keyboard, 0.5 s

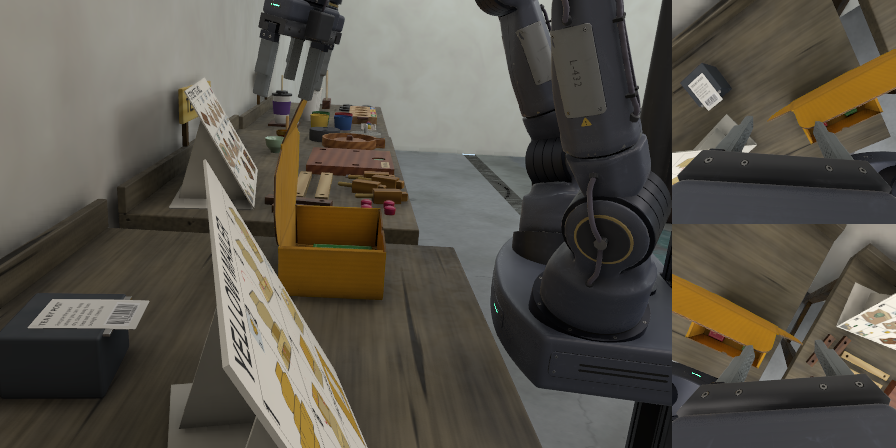R -57 76 1140, -21 98 0, -51 -11 85, 87. L -69 76 891, -21 98 2, 59 11 80, 87. Base. Camera 394, 1 29 96, 100 -5 0

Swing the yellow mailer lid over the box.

R> d18 f47 s11 i3 q18 l1 L> d20 f46 w11 k4 e18
